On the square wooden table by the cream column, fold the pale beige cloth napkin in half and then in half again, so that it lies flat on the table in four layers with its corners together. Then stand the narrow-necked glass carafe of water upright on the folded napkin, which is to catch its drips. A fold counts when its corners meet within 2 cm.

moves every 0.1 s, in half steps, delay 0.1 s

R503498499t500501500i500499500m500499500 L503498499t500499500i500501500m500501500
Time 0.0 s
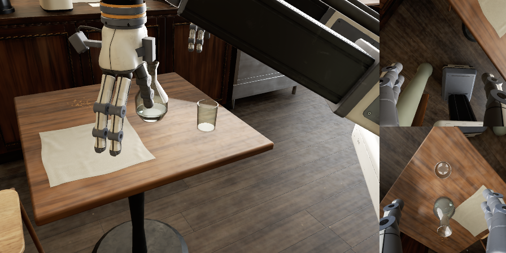C530 R512559480500600500473500404126t500425646i512574647m488574647e533509472 L479561360500600500527500596126t500575645i512426647m488426647e503510357

R496502494500504500500t500509500i500491500m500491500 L500500500500504500500t500491500i500509500m500509500
R489510486501512503500t500512500i500488500m500488500 L498504504502508501500t500488500i500512500m500512500
R476520476500522504500t500511500i500489500m500489500 L494508508501514503500t500489500i500511500m500511500
R467530467502532505500t500508499i500490499m500490499 L492512512501520503500t500491500i500511500m500511500
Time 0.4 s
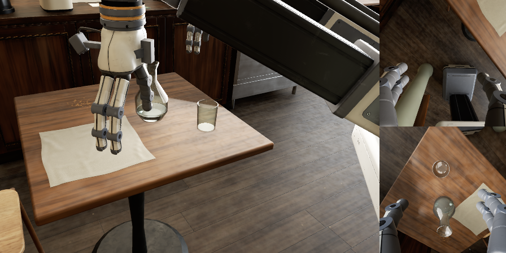C530 R510561479499600500467500405112t500435646i512564647m488564647e533510471 L479562361500600501531500595113t500565646i512436647m488436647e502510357

R463532465502532505500t500507500i500489500m500489500 L488516516501528503500t500493500i500511500m500511500
R470528469502528505500t500506500i500489500m500489500 L485520517503534503500t500494500i500511500m500511500
R475522473500524504500t500506500i500488500m500488500 L482524520503536503500t500494500i500511500m500511500
R476520476500522504500t500507500i500489500m500489500 L482526520503536503500t500494500i500511500m500511500
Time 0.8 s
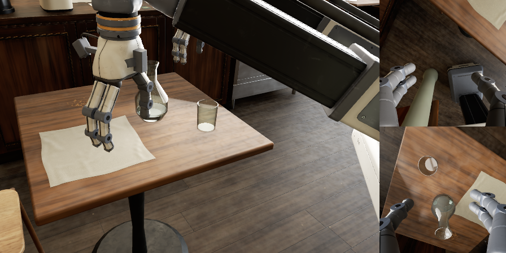C530 R503567472496600502448500415091t500443646i512551647m488551647e528515464 L476566364498600502550499587091t500557646i512448647m488448647e501513359

R476522476500522504500t500508500i500489500m500489500 L481526522503538503500t500493500i500511500m500511500
R475524473502522505500t500508500i500488500m500488500 L483524523503538503500t500492500i500511500m500511500
R475522473502524505500t500509500i500488500m500488500 L481526522503538503500t500491500i500512500m500512500
R473522472499524506500t500509500i500488500m500488500 L482526520503538503500t500491500i500512500m500512500
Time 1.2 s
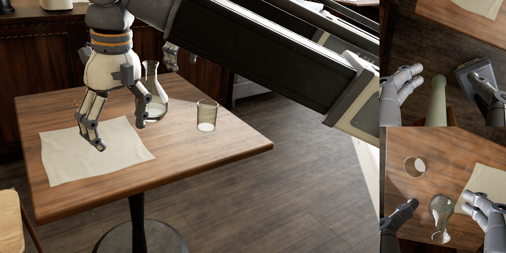C530 R497573467493600504435499424069t500452646i512538647m488538647e525520459 L472572369497600504571499570071t500549646i512461647m488461647e498518362

R475522473499526506500t500509500i500488500m500488500 L482524520502538505500t500491500i500512500m500512500
R475524473499526506500t500510500i500488500m500488500 L484524519501538507500t500491500i500512500m500512500
R475524473499526506500t500512500i500494500m500494500 L484522519501538507500t500489500i500506500m500506500
R472524474499526506500t500512500i500495500m500495500 L484522519502538505500t500488500i500505500m500505500
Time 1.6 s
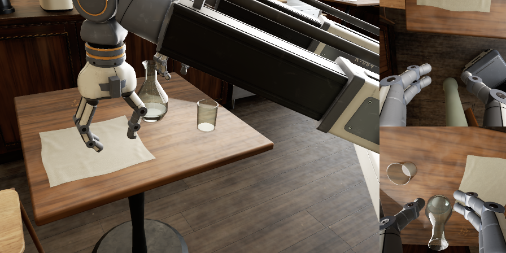C530 R492577462491599505424496436048t500461646i512526647m488526647e521524454 L468577373495600506586501551049t500539646i512473647m488473647e495523364

R471526471499526506500t500513500 L484522521502536505500t500487500
R470526469499528506500t500503499i500495499m500495499 L484522519500534504500t500497499i500505499m500505499
R470526469498528508500t500510496i500490497m500490497 L484522519499534506500t500490496i500510497m500510497
R469528468498528508500t500503499i500498499m500498499 L483524518501536507500t500495499i500503499m500503499
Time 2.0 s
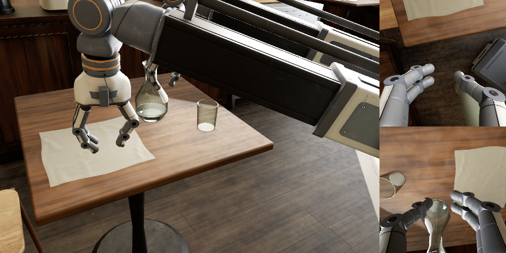C530 R485584455487599507412492454029t500474645i512520647m488520647e517530448 L464583377493599509597504524031t500527646i512479647m488479647e492528367

R470528470499528506500t500510498i500495499m500495499 L482524520502538505500t500489497i500505498m500505498
R470526469499528506500t500500502i500505502m500505502 L482524520502538505500t500500502i500495502m500495502
R470526469497528507500t500501500i500501500m500501500 L483524523501538507500
R470526469497528507500t500497502i500504501m500504501 L484524521500536509500t500504502
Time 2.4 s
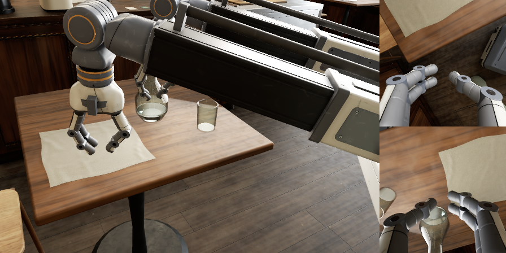C530 R478590449484598509405487473019t500481644i512517646m488517646e513535442 L459589382492599512600508498020t500520644i512482646m488482646e489533369

R470528470497528507500t500498501 L484524521500536509500i500498500m500498500
R468528470497528507500 L482526520498538508500
R468526470497528507500 L482524520498536508500
R469528468496528509500i500501500m500501500 L484522519499534506500
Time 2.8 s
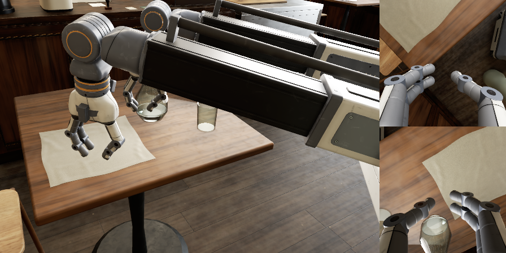C530 R471596443482598510402482493024t500479646i512520646m488520646e508541436 L455595386490599513595514471026t500522646i512479647m488479647e486538372

R472528470496528509500 L485522517501534507500
R473526472498528510500 L485522517500536509500
R476524476498528508500 L485520517500536509500
R479524479497528507500 L488518516498536508500
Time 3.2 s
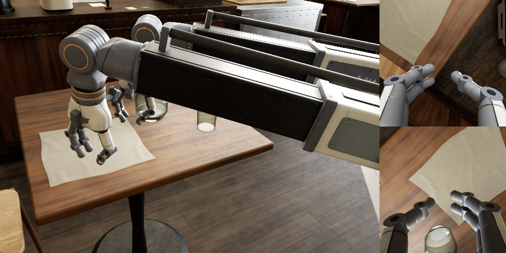C530 R465602437478597512403477511025t500479646i512520646m488520646e504546430 L452599389489598516586518451026t500522646i512479646m488479646e484543374

R479528479496528509500 L489520515498536508500
R480536477496528509500 L489524515498536508500
R482542481496526509500 L490528513498532508500
R485546484496526509500 L490528511499526506500
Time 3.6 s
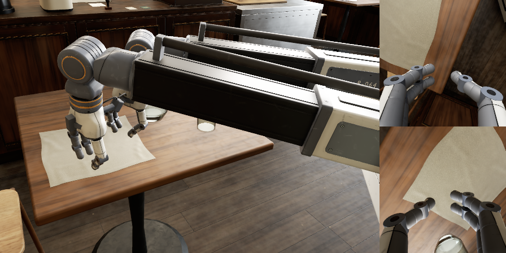C530 R460610432475596514410472533025t500479646i512520646m488520646e501552425 L449605393488598518567522429026t500522646i512479646m488479646e482547376

R492542490497522507500 L495524506499520506500
R496530494496516505500 L498516504500516504500
R501518498497510503500 L502508501501510503500
hold
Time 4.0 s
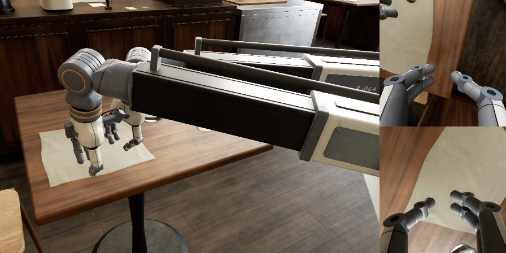C530 R458618430474595515417470546025t500479646i512520646m488520646e500560422 L448610395487597520555524420026t500522646i512479646m488479646e481552376

hold
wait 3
R504494502 L502494501
hold
L504494500
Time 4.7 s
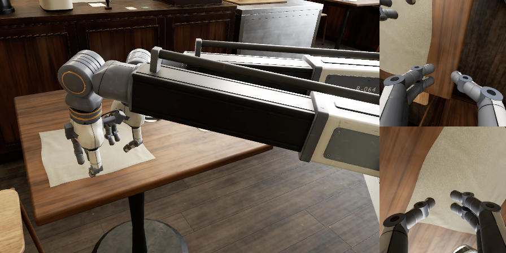C530 R458618430473595515417469547025t500479646i512520646m488520646e500561422 L448610394487597520555524420026t500522646i512479646m488479646e481552376

hold
hold
hold
R502506501
R502522501
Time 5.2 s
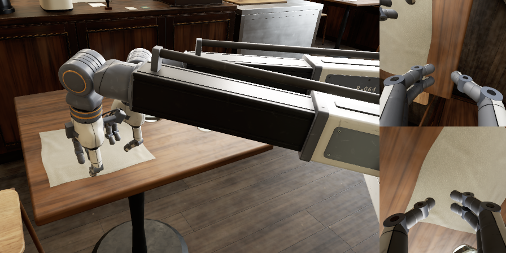C530 R458618431473595515417469547025t500479646i512520646m488520646e500561422 L448610394487597520555524420026t500522646i512479646m488479646e481552376

R503532499
R501532498
R501520498
R502510501
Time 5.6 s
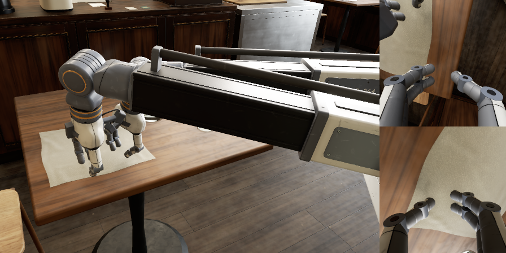C530 R458623431473595515417470547025t500479646i512520646m488520646e500566422 L448610394487597520555524420026t500522646i512479646m488479646e481552376

R502504501
R502504501
R502504501
R502504501
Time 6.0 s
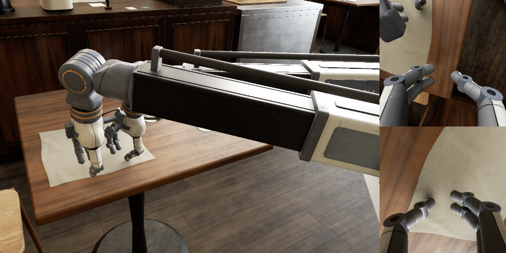C530 R458626431473595515417469547024t500479645i512520646m488520646e500568422 L448610394487597520555524420026t500522646i512479646m488479646e481552376

R500504500 L500498500
hold
Rt500498501
Rt500497501
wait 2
R502502501t500496501
R507502503499496497500t500496502
R516502508496492494500
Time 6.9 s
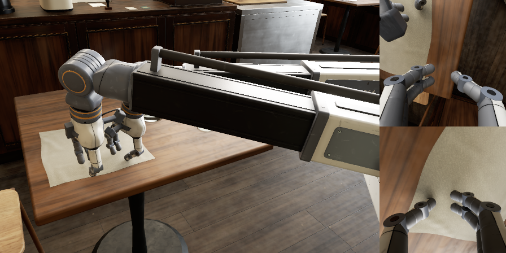C530 R458626431474595515417470547023t500480645i512520646m488520646e500568422 L448610394487597520555524420026t500522646i512479646m488479646e481552376

R526502514494486489500t500495502
R537502519495480487500
R548502524496474489500t500494502
R556502531498470495500t500494502
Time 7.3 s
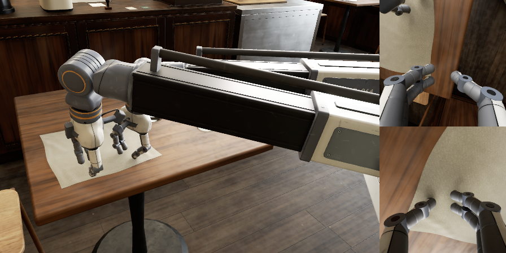C530 R464627433480597509410478538023t500480645i512520646m488520646e501567427 L448610394487597520555524420026t500522646i512479646m488479646e481552376

R557502533499470497500t500494502
R551502532500472500500
R540502527500476500500t500494501
R530502521500482500500
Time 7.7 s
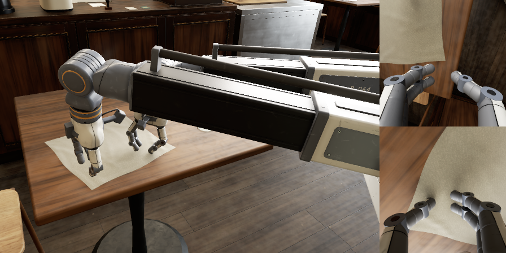C530 R473626439480598504405479522024t500479646i512520646m488520646e511567435 L448610394487597520555524420026t500522646i512479646m488479646e481552376

R516502512t500494501
hold
Rt500494502
hold
R504498502 L502496501
R504482502501502498500 L502496505
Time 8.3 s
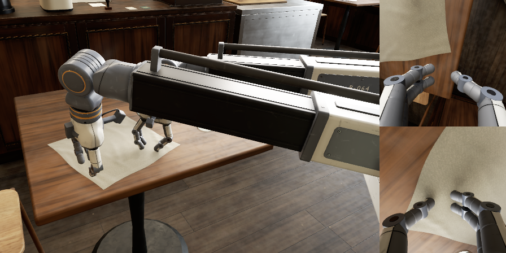C530 R477626441479598503403479514025t500478645i512520646m488520646e514567438 L448610394487597520555524420026t500522646i512479646m488479646e481552376

R505460503499508497500t500496501 L504496511
R510438507496514494500t500501500 L507494519
R520430514495520491500t500504499 L509492524501502503500
R534446527494526489500t500505499 L508492526
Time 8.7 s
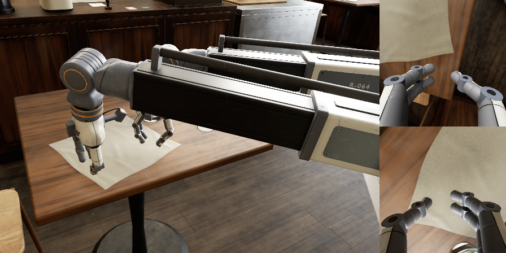C530 R478620442482598503404482519030t500474647i512520646m488520646e514561438 L448609396487597520555524420026t500522646i512479646m488479646e481552378

R546468534493528486500 L509494524
R549482536495528487500t500502499 L507496523502500501500
R545490532495528487500 L507498523
R535500525497526488500 L506506516504502502500
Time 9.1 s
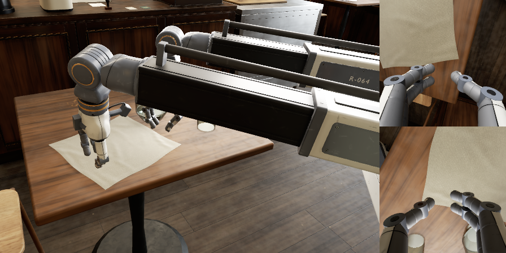C530 R486612448491600501408491538025t500478646i512520646m488520646e516554444 L450609402486597521554525420026t500522646i512479646m488479646e483551382

R523510517498520490500 L504514511
R511518510499516493500 L503520503
R505518503498512495500 L502518501502500501500
R502510501500506496500 L501510498
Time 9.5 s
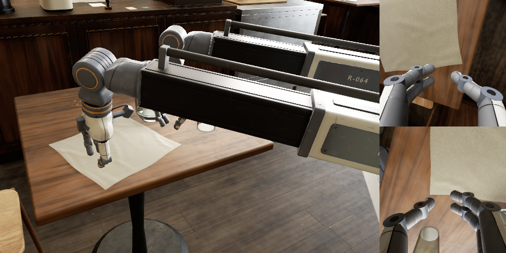C530 R491613452498600500414498551025t500479645i512520646m488520646e517555448 L450611404485596523553527420026t500522646i512479646m488479646e484554383

hold
hold
hold
R502506496 L504506502498500499500
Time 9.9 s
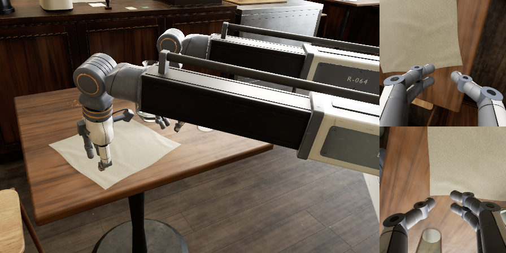C530 R491616453500600500416500554025t500479645i512520646m488520646e516557448 L450613404485596523553528420026t500522646i512479646m488479646e484556383

R503522495 L509524504496500498500
R503538493 L512540503496500498500
R504546491 L512548503496502498500
R503544493 L510544502
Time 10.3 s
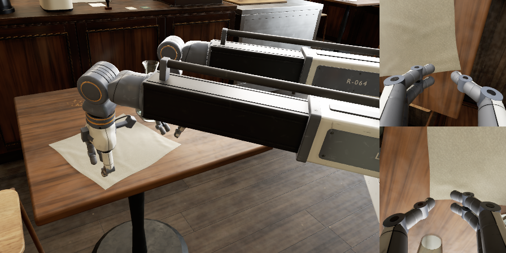C530 R491621451500600500416500554025t500479645i512520646m488520646e516560448 L452619405486597521553525419026t500522646i512479646m488479646e484559384

R502536496 L505536503498500499500
R503524499 L504524502
R503512499 L502514501
R503508499 L503508499
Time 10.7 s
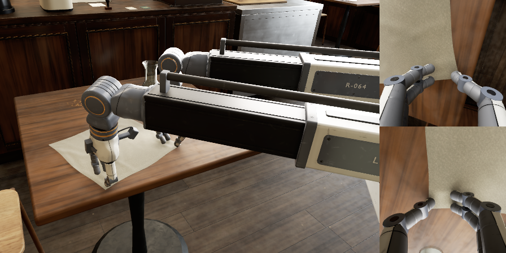C530 R492628451500600500416500554024t500479645i512520646m488520646e517567447 L453626405487597520553524419026t500522646i512479646m488479646e485566385

R502506501 L500504500
R502504501 L500504500
Rt500499501i500500501m500500501 Lt500501500
L500504500
Lt500502501
Lt500503501
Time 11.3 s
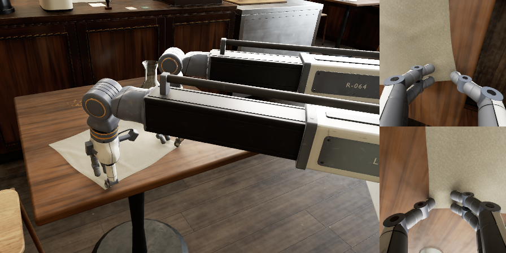C530 R492628451500600500416500554024t500479645i512520647m488520646e517567447 L453627405487597520553524419025t500521645i512479646m488479646e485567385

R503504499
hold
Lt500504502
Rt500500501i500499500m500499500
Rt500505500i500494500m500495500 L499504502t500498501i500505500m500505500
R502504501 L497506505t500496500
Rt500506500m500495500 L497506507t500496500
Rt500505500i500495500m500495500 Lt500497501i500505500m500505500
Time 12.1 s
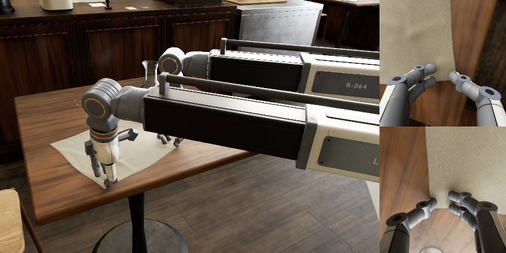C530 R492628451500600500416500554016t500483645i512516647m488517647e517567447 L452628405487597520553524419018t500517645i512482646m488482646e484567385

Rt500505500i500495500m500495500 L497504505t500497501i500505500m500505500
Rt500505500i500495500m500495500 L497504505t500498501i500505500m500505500
R500502500t500505500i500495500m500495500 L497504505t500497501i500505500m500505500
Rt500504500i500495500m500495500 L498504504t500498501i500505500m500505500
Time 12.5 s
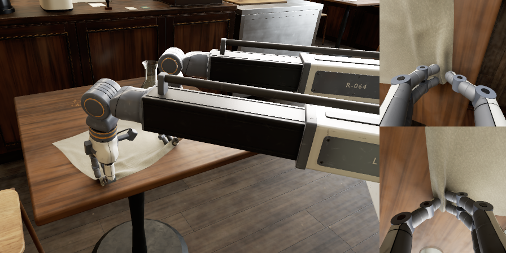C530 R492628451500600500416500554005t500489645i512511647m488511646e517567447 L452628406487597520553524419007t500512644i512488647m488488647e484568386

Rt500504500i500495500m500495500 L497504505t500498501i500505500m500505500
R502504501t500504500i500495500m500495500 Lt500498501i500505500m500505500
Rt500504500i500495500m500495500 L500504504t500498501i500505500m500505500
Rt500504500i500495500m500495500 Lt500498501i500505500m500505500
